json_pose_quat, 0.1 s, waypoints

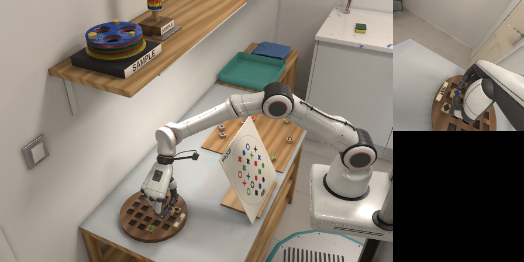R 714 208 829, -14 -3 -99, 28 96 -7, 9, tips 24 42 155, 25 83 158, 9 62 97, -14 58 87, -30 57 78. Base. Camera 368 1174 1971, 18 -78 -60, -98 -22 -2
{"arm": {"position": [0.714, 0.208, 0.829], "rotation": [0.065, -0.146, -0.987, 0.027], "gripper": 0.009, "thumb": [0.024, 0.042, 0.155], "index": [0.025, 0.083, 0.158], "middle": [0.009, 0.062, 0.097], "ring": [-0.014, 0.058, 0.087], "little": [-0.030, 0.057, 0.078]}, "base": [0.000, 0.000, 0.000]}

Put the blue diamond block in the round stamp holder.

{"arm": {"position": [0.711, 0.216, 0.819], "rotation": [0.065, -0.144, -0.987, 0.023], "gripper": 0.000, "thumb": [0.024, 0.046, 0.154], "index": [0.026, 0.080, 0.157], "middle": [0.009, 0.062, 0.098], "little": [-0.029, 0.057, 0.079]}}
